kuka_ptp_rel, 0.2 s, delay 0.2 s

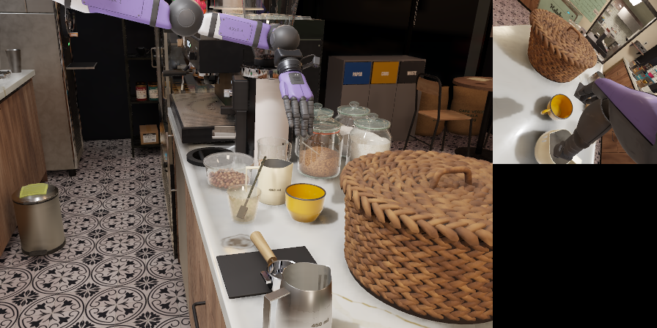R joints -87 69 18 84 -53 5, 221 626 214, 0 0 -100, 100 0 0, 93, tips 15 -10 122, 21 103 119, 4 105 123, -13 105 119, -28 101 98. Torso joints 605. Base. Camera 1232 238 508, -91 22 -35, 23 97 2

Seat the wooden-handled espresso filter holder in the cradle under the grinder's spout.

PTP_REL {A1 0.06, A2 0.02, A3 -0.03, A4 -0.07, A5 0.06, A6 0.00}
SET_base({forward 11.3, left 0.0, turn_left 0.01})
